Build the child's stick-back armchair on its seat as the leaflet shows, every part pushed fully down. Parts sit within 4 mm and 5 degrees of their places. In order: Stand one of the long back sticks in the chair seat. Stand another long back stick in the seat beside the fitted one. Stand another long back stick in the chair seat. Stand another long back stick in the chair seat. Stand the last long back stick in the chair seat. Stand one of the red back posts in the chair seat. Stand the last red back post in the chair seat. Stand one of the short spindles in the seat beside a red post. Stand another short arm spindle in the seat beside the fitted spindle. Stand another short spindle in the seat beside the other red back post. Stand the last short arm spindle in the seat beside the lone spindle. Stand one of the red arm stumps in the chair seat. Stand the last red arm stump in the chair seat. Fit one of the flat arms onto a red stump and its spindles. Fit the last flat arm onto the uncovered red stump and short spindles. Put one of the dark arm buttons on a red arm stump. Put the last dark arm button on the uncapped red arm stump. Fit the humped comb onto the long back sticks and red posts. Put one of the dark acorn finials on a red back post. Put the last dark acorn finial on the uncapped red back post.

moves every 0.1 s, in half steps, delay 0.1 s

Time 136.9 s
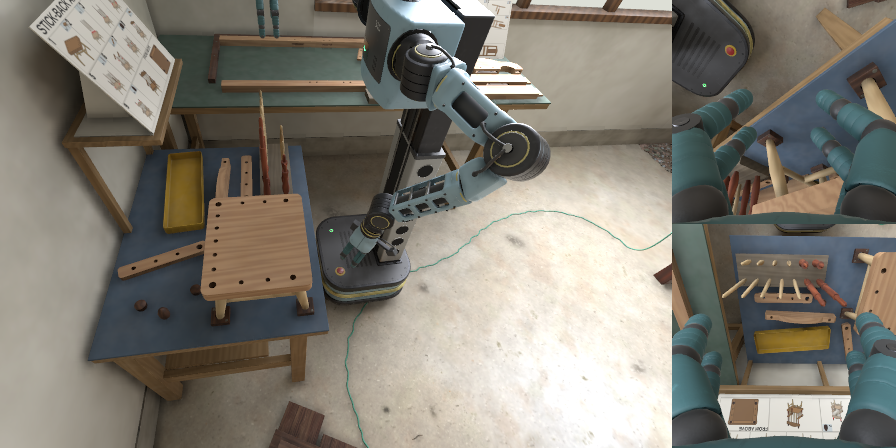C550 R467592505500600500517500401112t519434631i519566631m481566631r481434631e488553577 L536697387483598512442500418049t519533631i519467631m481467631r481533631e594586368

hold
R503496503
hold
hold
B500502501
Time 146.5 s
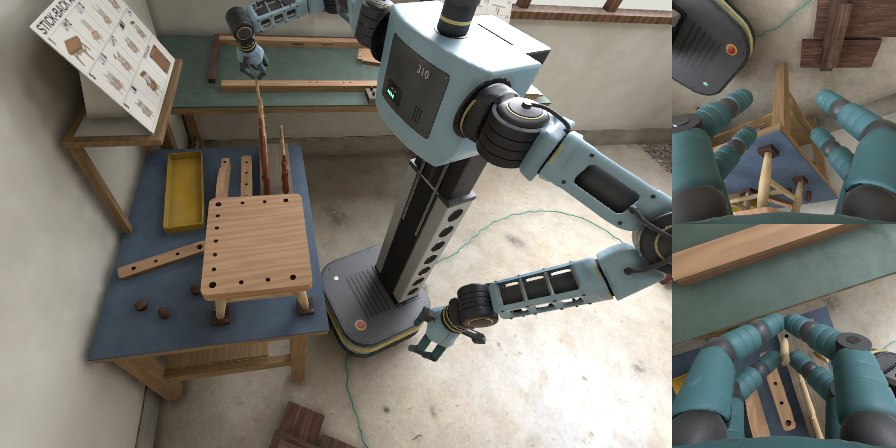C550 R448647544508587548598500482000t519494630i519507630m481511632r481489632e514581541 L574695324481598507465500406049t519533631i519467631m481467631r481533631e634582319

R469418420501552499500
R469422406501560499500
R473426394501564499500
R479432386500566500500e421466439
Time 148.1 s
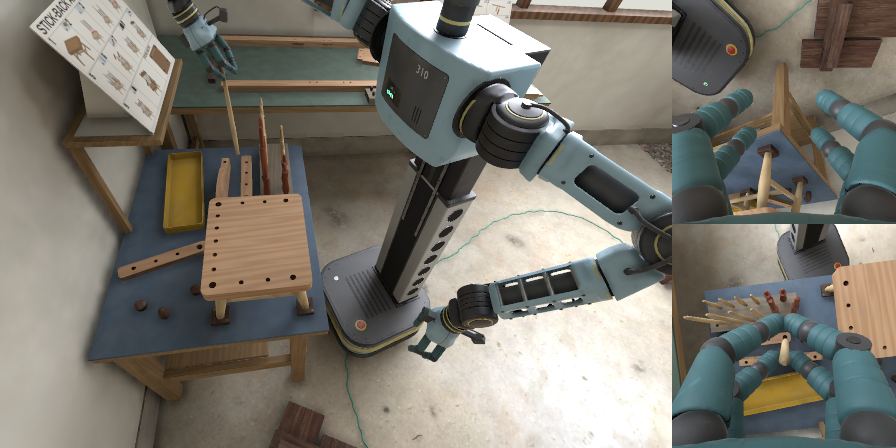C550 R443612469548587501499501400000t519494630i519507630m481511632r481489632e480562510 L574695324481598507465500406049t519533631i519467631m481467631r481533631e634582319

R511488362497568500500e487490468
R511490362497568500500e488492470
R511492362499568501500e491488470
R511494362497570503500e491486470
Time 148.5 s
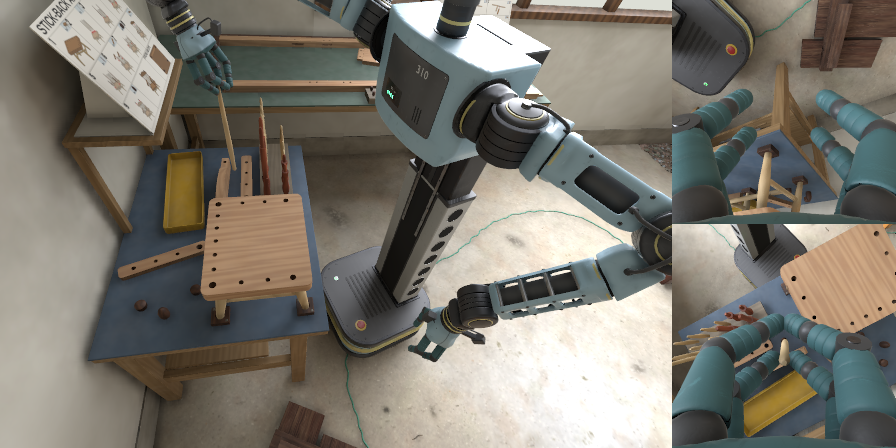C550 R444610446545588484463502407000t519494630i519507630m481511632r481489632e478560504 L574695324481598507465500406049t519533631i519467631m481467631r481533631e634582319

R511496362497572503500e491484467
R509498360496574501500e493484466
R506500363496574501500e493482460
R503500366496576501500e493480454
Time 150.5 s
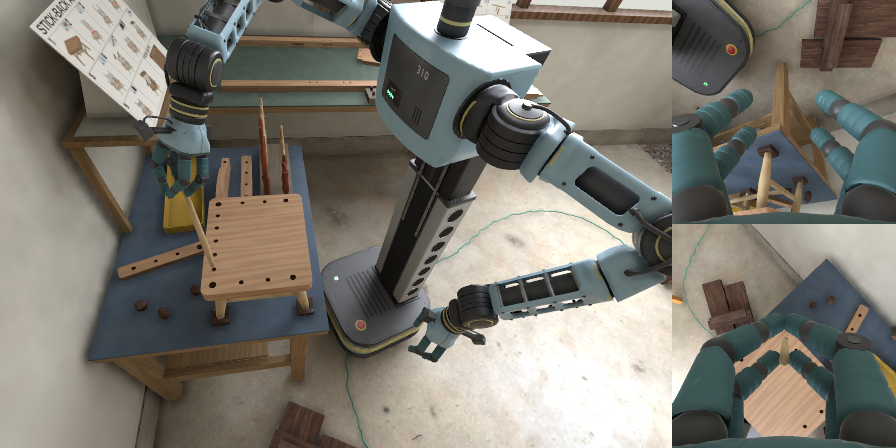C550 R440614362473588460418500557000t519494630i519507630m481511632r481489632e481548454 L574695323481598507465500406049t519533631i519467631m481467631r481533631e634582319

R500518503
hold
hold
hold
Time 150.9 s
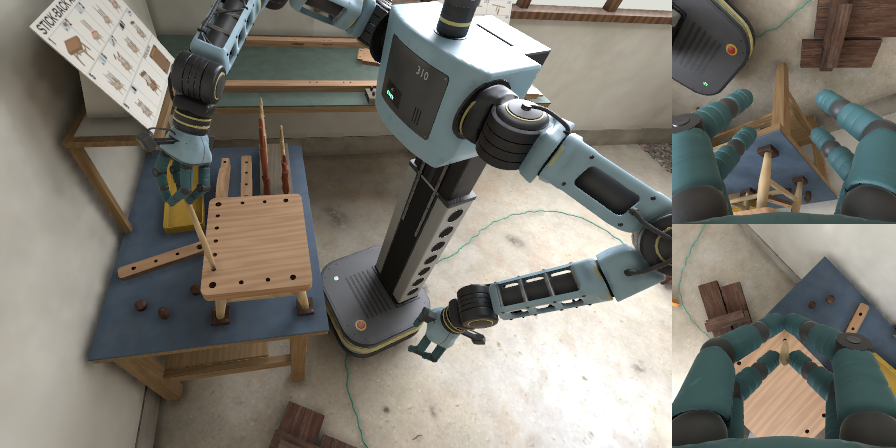C550 R439619361472588461419499558000t519494630i519507630m481511632r481489632e480551453 L574695323481598507465500406049t519533631i519467631m481467631r481533631e634582319

hold
hold
R501498507
hold
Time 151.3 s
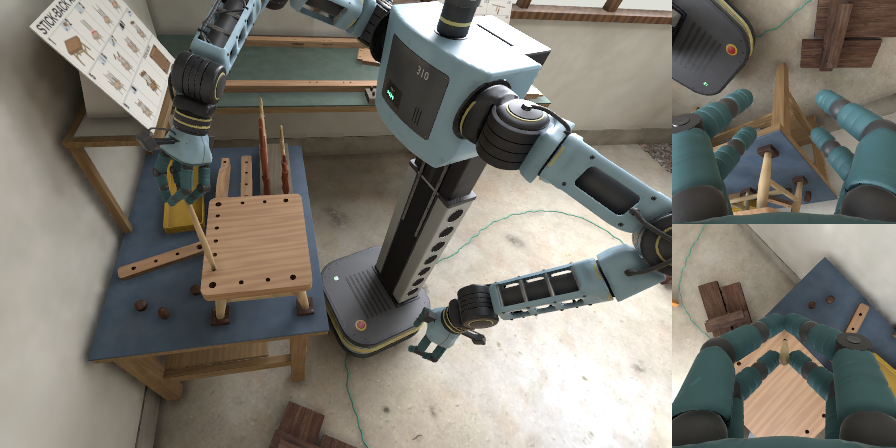C550 R440619361472588461418499558000t519494630i519507630m481511632r481489632e480551453 L574695323481598507465500406049t519533631i519467631m481467631r481533631e634582319

hold
hold
hold
hold
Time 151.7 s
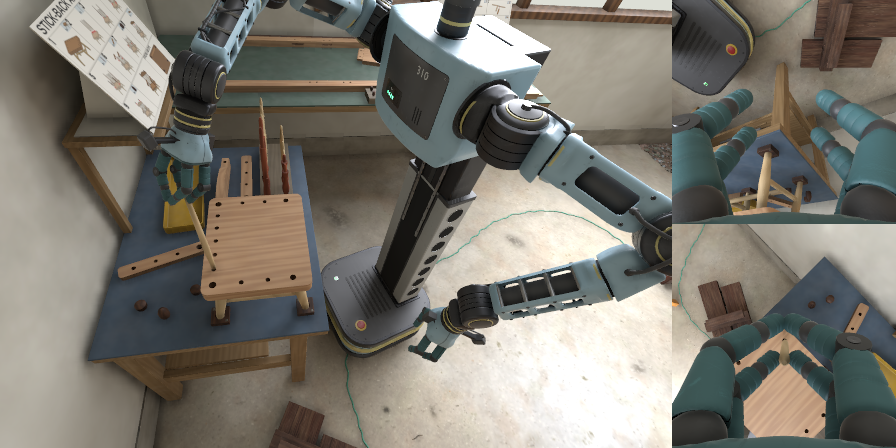C550 R440619362472588461418499558000t519494630i519507630m481511632r481489632e480551454 L574695323481598507465500406049t519533631i519467631m481467631r481533631e634582319

hold
hold
hold
hold
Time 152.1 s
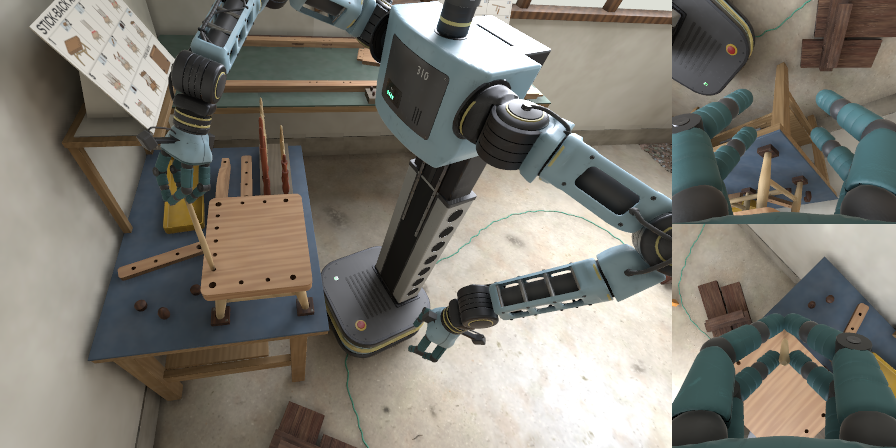C550 R440619362472588461418499558000t519494630i519507630m481511632r481489632e480551454 L574695323481598507465500406049t519533631i519467631m481467631r481533631e634582319

hold
hold
hold
hold
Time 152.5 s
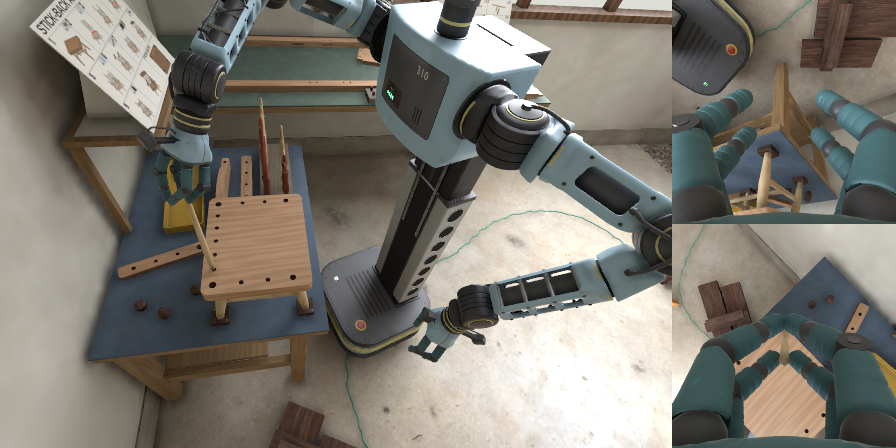C550 R440619362472588461418499558000t519494630i519507630m481511632r481489632e480551454 L574695323481598507465500406049t519533631i519467631m481467631r481533631e634582319

R503498503
hold
hold
hold
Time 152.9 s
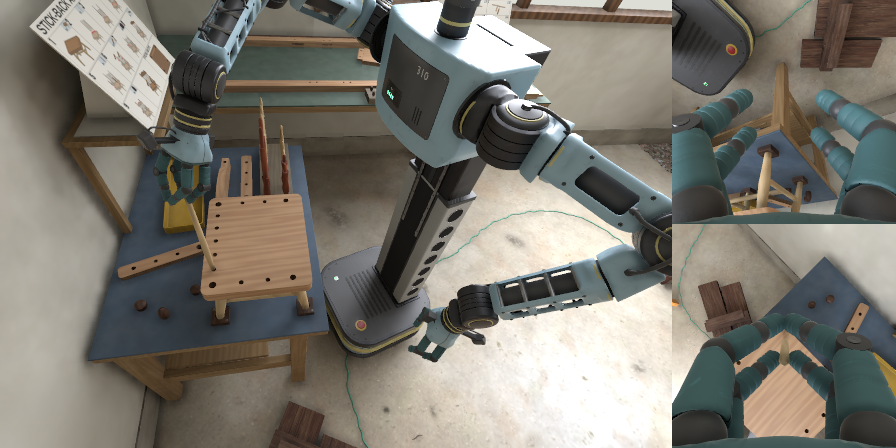C550 R440619362472588461418499558000t519494630i519507630m481511632r481489632e480551454 L574695323481598507465500406049t519533631i519467631m481467631r481533631e634582319

R501500501
hold
R500500500
hold
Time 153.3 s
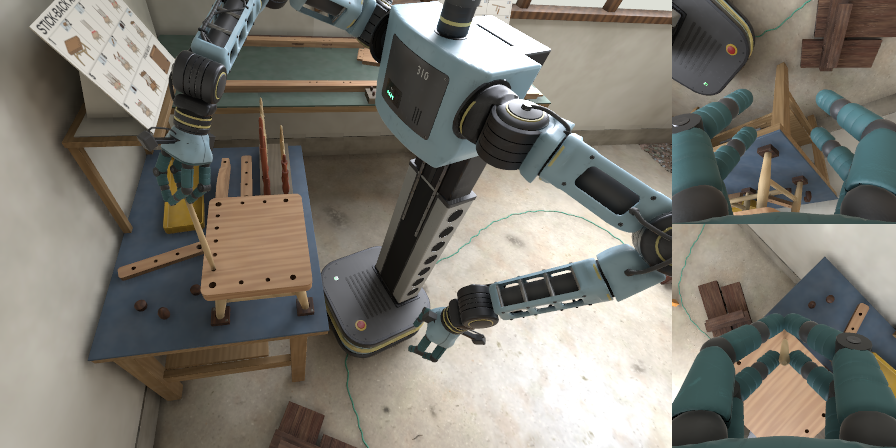C550 R440619362472588461418499558000t519494630i519507630m481511632r481489632e480551453 L574695323481598507465500406049t519533631i519467631m481467631r481533631e634582319

hold
R501500501
hold
R501502501
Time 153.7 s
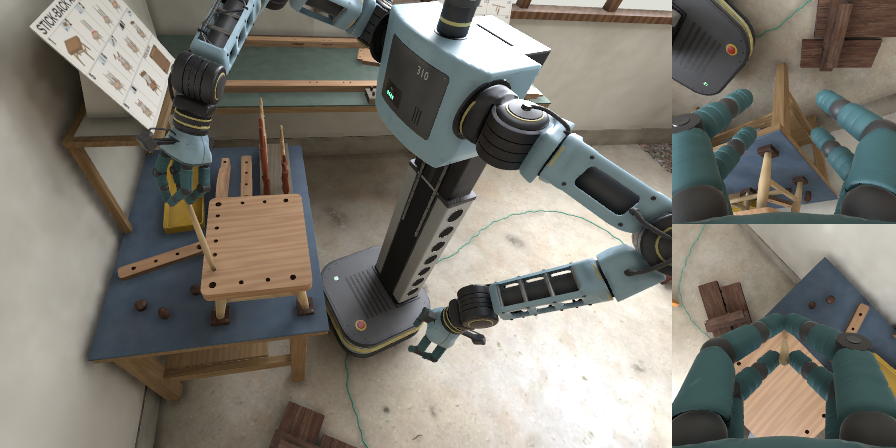C550 R439619361472588461418499558000t519494630i519507630m481511632r481489632e480551453 L574695323481598507465500406049t519533631i519467631m481467631r481533631e634582319

R501504501
R503504503
R501504504
R501504504
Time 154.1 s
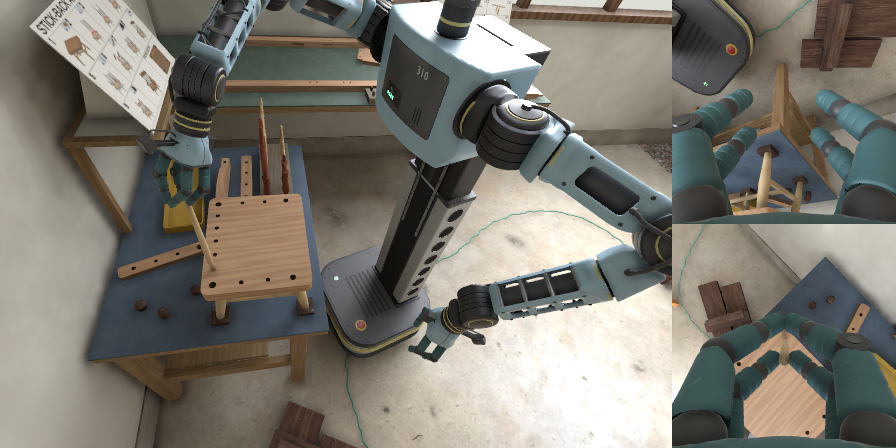C550 R440619361472588461418499558000t519494630i519507630m481511632r481489632e480551453 L574695323481598507465500406049t519533631i519467631m481467631r481533631e634582319

R501504504
R503504503
hold
hold
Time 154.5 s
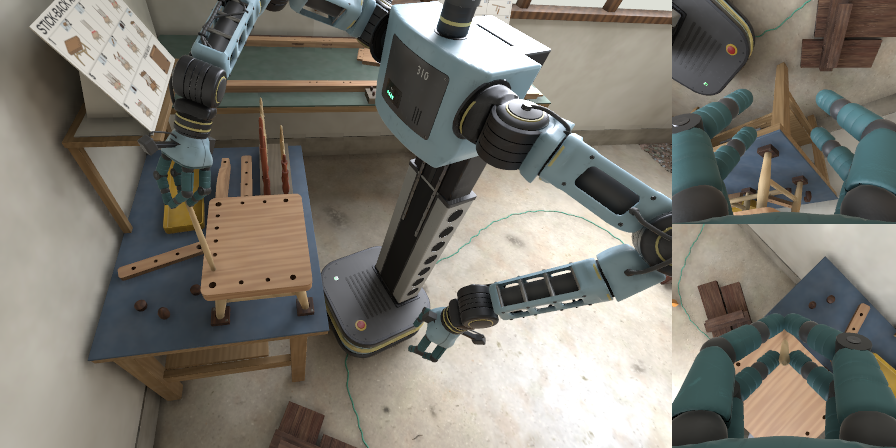C550 R439620361472588461418499558000t519494630i519507630m481511632r481489632e480552453 L574695323481598507465500406049t519533631i519467631m481467631r481533631e634582319

hold
R501510504
R501520507
R500528508
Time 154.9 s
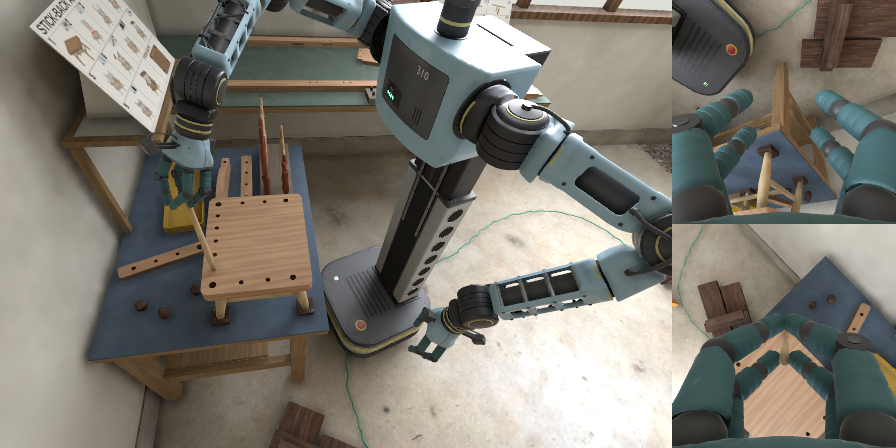C550 R440621361472588461418499558000t519494630i519507630m481511632r481489632e480552453 L574695323481598507465500406049t519533631i519467631m481467631r481533631e634582319

R500528508
R501520507
hold
hold
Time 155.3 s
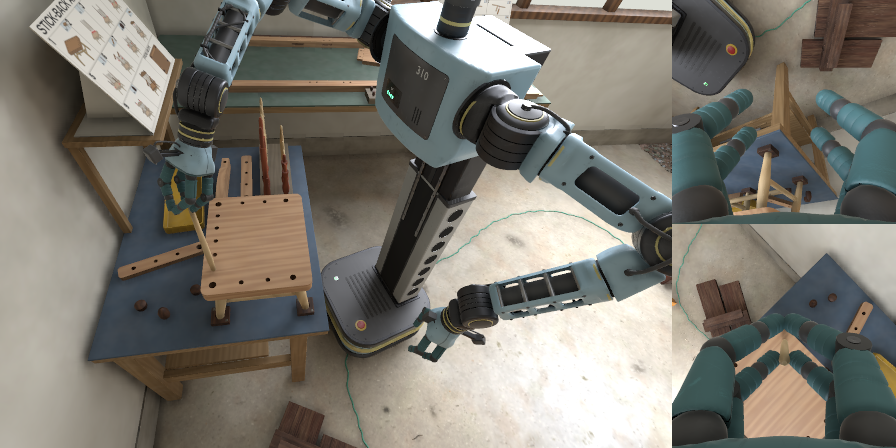C550 R440625362472588461418499558000t519494630i519507630m481511631r481490632e479554453 L574695323481598507465500406049t519533631i519467631m481467631r481533631e634582319

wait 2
Rm500493498
Rt500498500i500501500m500497499r500503499
Rt500491500i500509500m500504499r500495499
Rt500486501i500513501m500509500r500490500
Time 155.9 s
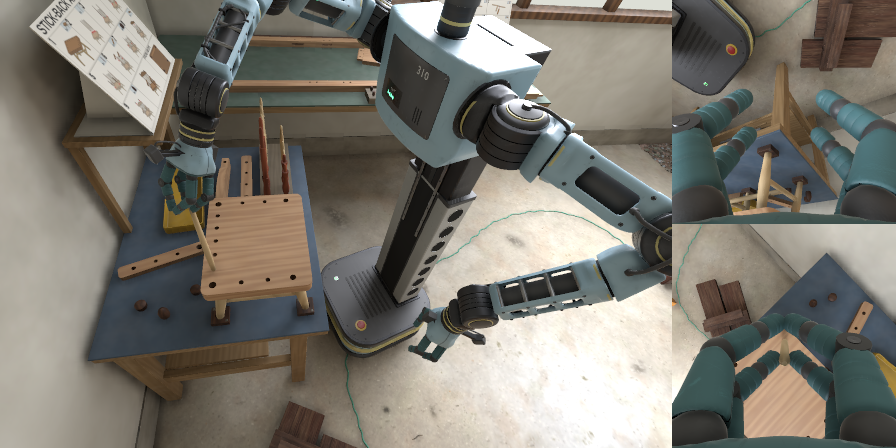C550 R440626362472588461418499558000t519493630i519507630m481511632r481489631e479554453 L574695323481598507465500406049t519533631i519467631m481467631r481533631e634582319

Ri500512501m500510500r500490500
Rm500507500r500493500
hold
hold
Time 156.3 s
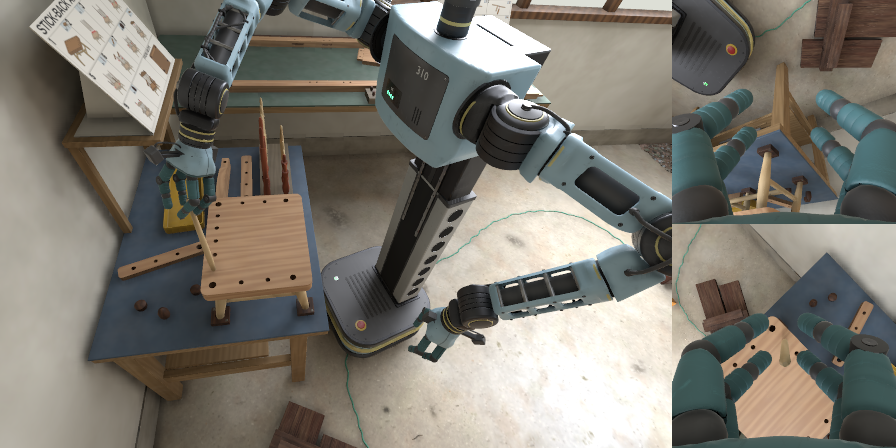C550 R440626362472588461418499558024t519480631i519520631m481520631r481480631e479554453 L574695323481598507465500406049t519533631i519467631m481467631r481533631e634582319

R501494504
R503472506
R507448513
R510436529496496501500e503462538
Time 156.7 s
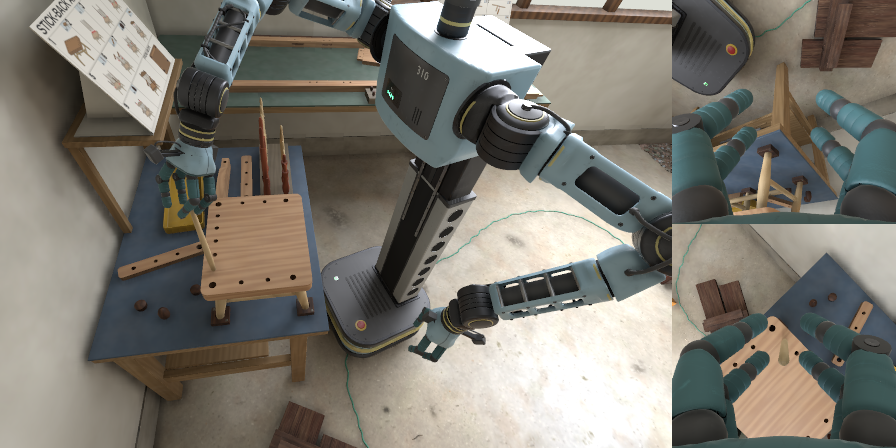C550 R440625362472588461418499558025t519479631i519521631m481521631r481479631e479553453 L574695323481598507465500406049t519533631i519467631m481467631r481533631e634582319

R513442546493492504500e499458561
R510464570487486507500e493466589
R508488591484482509500e483490620
R504512616477480513500e476524659
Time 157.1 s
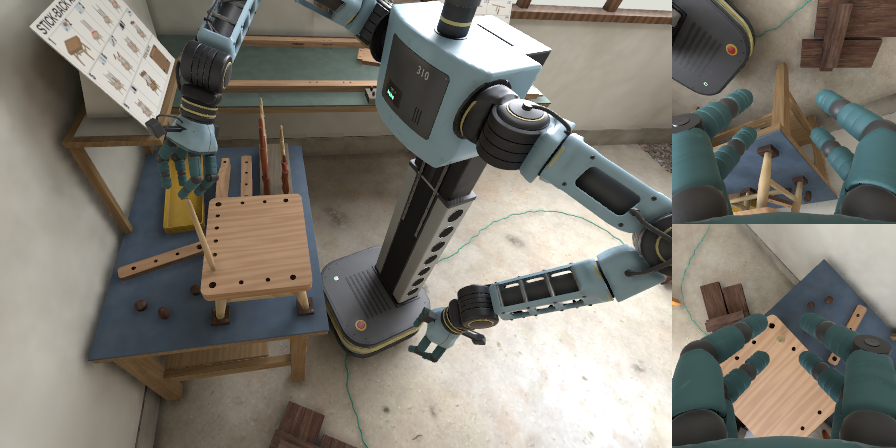C550 R441616368471586457417499555025t519479631i519521631m481521631r481479631e479547462 L574695323481598507465500406049t519533631i519467631m481467631r481533631e634582319

R505524635468480516500e479562692
R506532645463482518500e495594712
R506532647458484520500e522608709
R505532646455490520500e551620696
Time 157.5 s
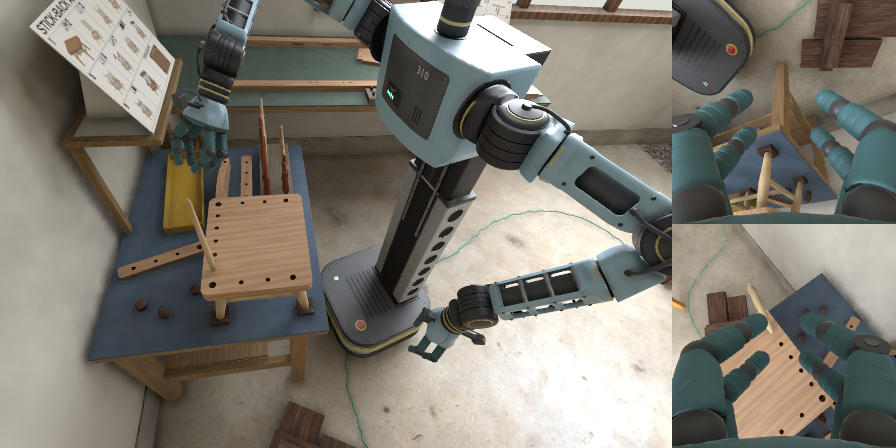C550 R441618387470575442411500546025t519479631i519521631m481521631r481479631e476553490 L574695323481598507465500406049t519533631i519467631m481467631r481533631e634582319

R503532644454494521500
R502532643454498521500
R501528639457500521500
R500524623461504520500
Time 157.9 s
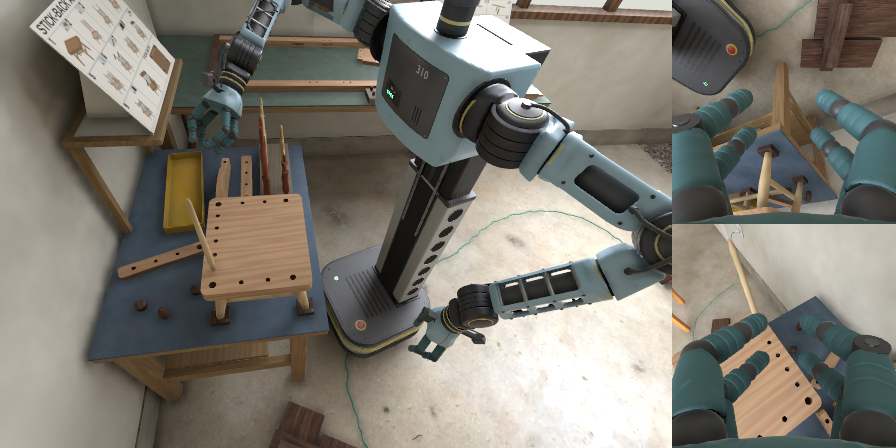C550 R441623410465554424409500542025t519479631i519521631m481521631r481479631e486571521 L574695324481598507465500406049t519533631i519467631m481467631r481533631e634582319

R498518603467506517500
R500516585471504513500
R500516585473504512500e575536542 Le501502501
R499520605471504513500e582540541
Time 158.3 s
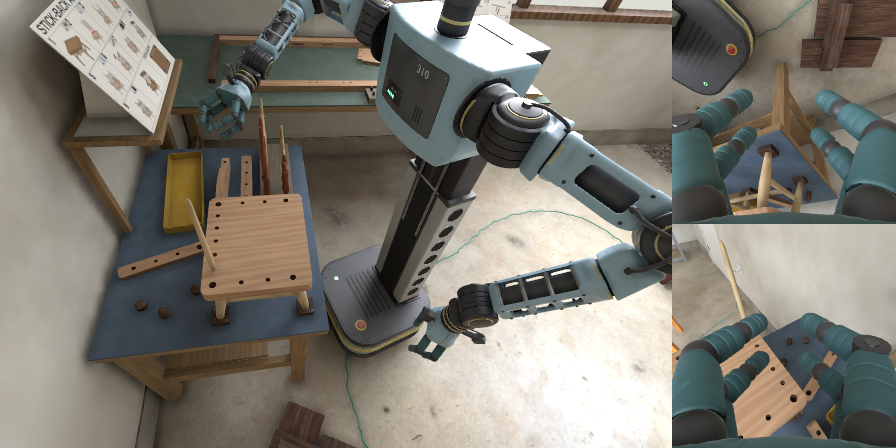C550 R441626428458534416410500544025t519479631i519521631m481521631r481479631e501579535 L574695324480598507465500406049t519533631i519467631m481467631r481533631e633582318

R500526626471506513500e592546540
R499524640476506512500e580514533
R495522650481506509500e563492523
R490522651487508509500e549480517
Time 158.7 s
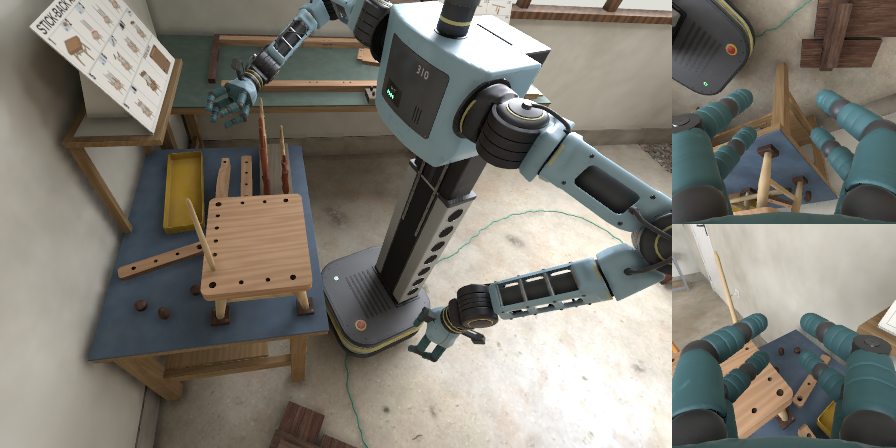C550 R440629446454517413412501547026t519479631i519521631m481521631r481479631e515585541 L574695324481598507465500406049t519533631i519467631m481467631r481533631e634582319

R489524650491508505500
R491524648496510504500
R493526646499512501500
R499526646504514499500
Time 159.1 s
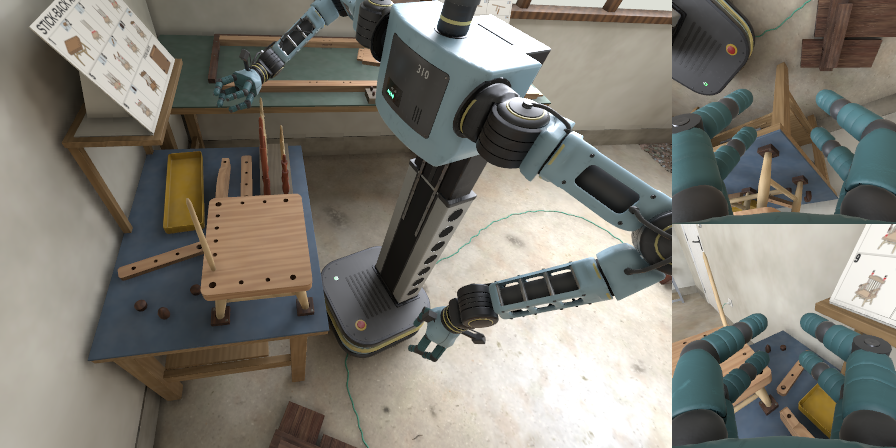C550 R439632471450510414413500550026t519479631i519521631m481521631r481479631e522582544 L574695324481598507465500406049t519533631i519467631m481467631r481533631e634582319

R505530646509516495500e537492507
R513534643513518491500
R522538641516520488500
R533542636522522485500
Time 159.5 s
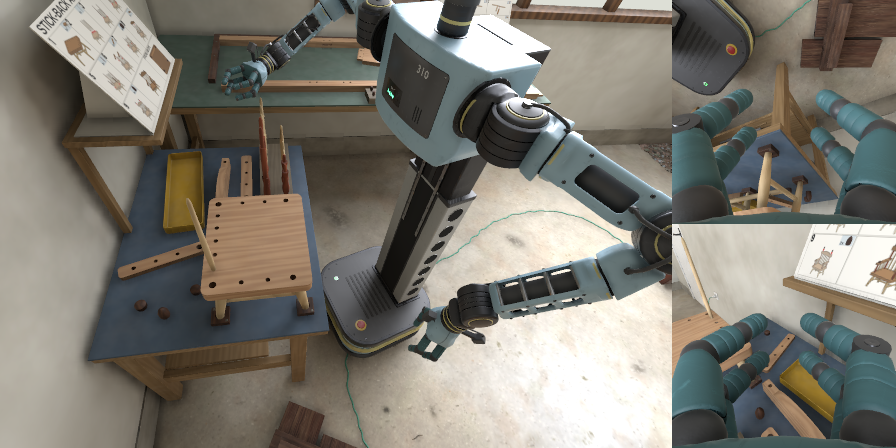C550 R439638494444514418418501557026t519479631i519521631m481521631r481479631e528580545 L574695324481598507465500406049t519533631i519467631m481467631r481533631e634582319

R542544630526522481500
R551546622529524476500
R553544612531524471500e544462500
R555544600531524469500
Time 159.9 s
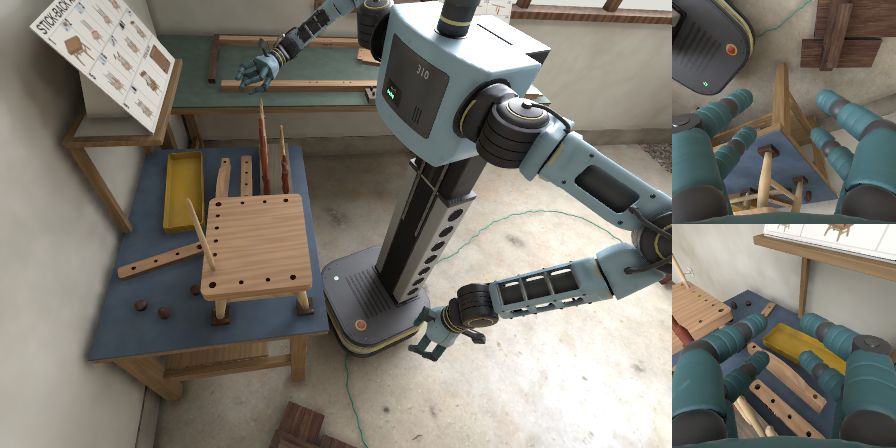C550 R445645516437530429425500566026t519479631i519521631m481521631r481479631e535576546 L574695324481598507465500406049t519533631i519467631m481467631r481533631e634582319

R548544584529522470500
R533546559524518475500
R517542533518512484500
hold
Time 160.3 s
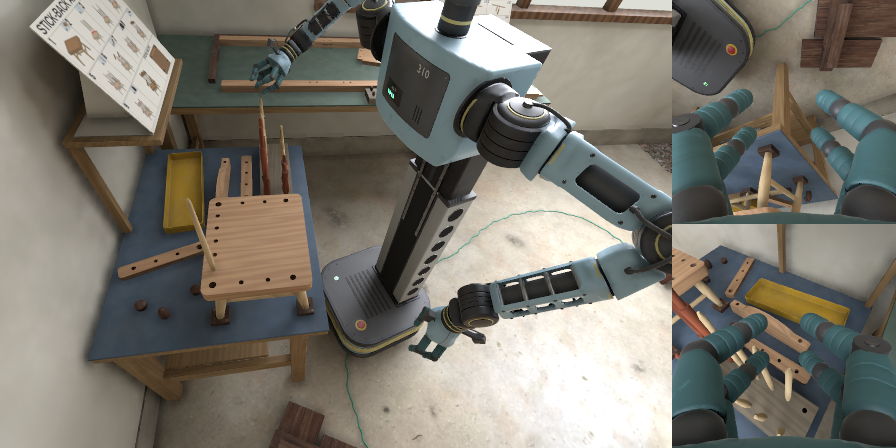C550 R453653531435551443434501575026t519479631i519521631m481521631r481479631e539570545 L574695324480598507465500406049t519533631i519467631m481467631r481533631e634582319

R501514504
hold
hold
hold
